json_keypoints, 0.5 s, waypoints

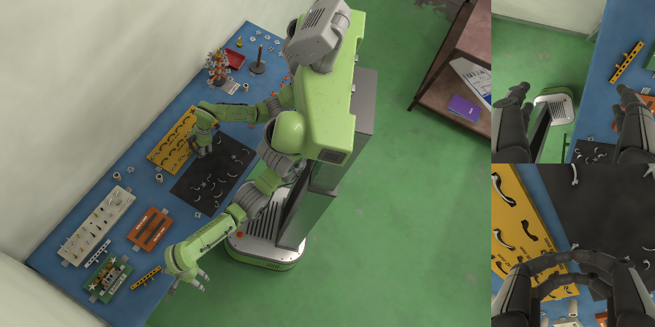R 400 0 39, 11 15 -98, -80 61 0, 0, tips 18 -7 130, 18 6 131, -18 6 130, -18 -6 130. L 297 533 129, 0 0 -100, 98 -18 0, 126, tips 18 74 147, 18 -74 147, -18 -74 147, -18 74 147. Base. Camera 150 791 1505, 2 -47 -88, -97 -21 9
{"right": {"points": [386.8, -18.4, 156.6, 408.0, -6.3, 38.7, 392.1, 5.8, 38.7], "thumb": [17.9, -7.2, 130.3], "index": [18.4, 6.1, 130.9], "middle": [-18.4, 5.7, 130.2], "ring": [-18.4, -5.9, 130.5]}, "left": {"points": [297.1, 532.5, 248.8, 369.2, 519.7, 128.9, 225.3, 545.4, 128.7], "thumb": [18.4, 74.0, 146.6], "index": [18.4, -74.1, 146.5], "middle": [-18.4, -74.1, 146.5], "ring": [-18.4, 74.1, 146.5]}, "base": [0.0, 0.0, 0.000]}

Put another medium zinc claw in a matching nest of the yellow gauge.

{"right": {"points": [493.6, 2.9, 147.2, 513.7, 18.4, 29.5, 496.3, 28.1, 29.5], "thumb": [18.7, 0.4, 125.5], "index": [18.4, -6.3, 122.8], "middle": [-18.4, -5.9, 122.8], "ring": [-18.4, 5.6, 122.9]}, "left": {"points": [297.4, 532.6, 248.6, 369.5, 519.7, 128.7, 225.6, 545.4, 128.5]}, "base": [0.1, 0.0, 0.000]}
